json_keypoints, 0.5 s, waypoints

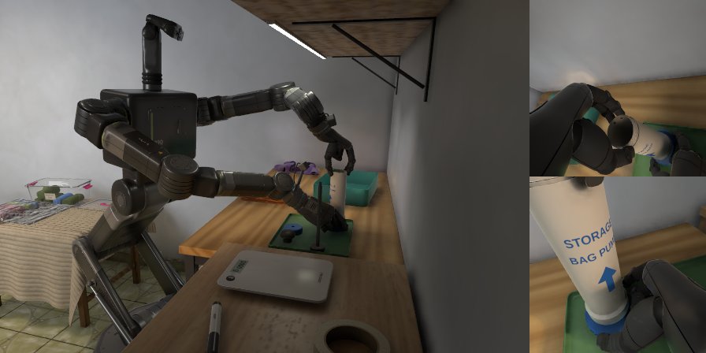R 621 198 19, 15 68 -72, 98 -22 0, 44, tips 15 7 125, 15 87 126, 6 45 63, -10 43 56, -22 42 51. L 620 207 189, -1 3 -100, -56 -83 -2, 39, tips 16 -20 124, 24 -75 125, 6 -74 125, -10 -43 56, -22 -42 51. Base. Camera 1055 -819 437, -55 80 -24, 82 57 1
{"right": {"points": [602.9, 116.3, 105.1, 589.3, 205.2, 19.4, 652.3, 191.3, 19.3], "thumb": [15.4, 6.5, 124.6], "index": [15.1, 87.1, 125.6], "middle": [6.0, 44.9, 63.0], "ring": [-10.0, 43.3, 55.6], "little": [-22.1, 42.0, 50.6]}, "left": {"points": [621.5, 203.6, 308.9, 603.9, 182.7, 188.4, 637.0, 231.3, 189.5], "thumb": [15.9, -20.4, 124.1], "index": [23.7, -74.7, 125.3], "middle": [6.4, -73.7, 125.1], "ring": [-10.2, -43.0, 55.7], "little": [-21.8, -41.5, 51.2]}, "base": [0.0, 0.0, 0.000]}

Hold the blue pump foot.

{"right": {"points": [603.1, 116.3, 105.3, 596.9, 203.5, 19.5, 645.0, 192.9, 19.4], "thumb": [16.4, 37.1, 120.5], "index": [17.2, 57.3, 121.6], "middle": [6.0, 45.0, 63.0], "ring": [-10.1, 43.5, 55.5], "little": [-21.7, 42.0, 50.5]}, "left": {"points": [622.3, 203.7, 307.7, 609.2, 189.1, 187.4, 633.7, 225.0, 188.2], "thumb": [16.9, -42.4, 118.1], "index": [21.9, -63.5, 123.2], "middle": [6.4, -63.8, 122.1], "ring": [-10.7, -42.6, 55.8], "little": [-21.4, -41.4, 52.0]}}
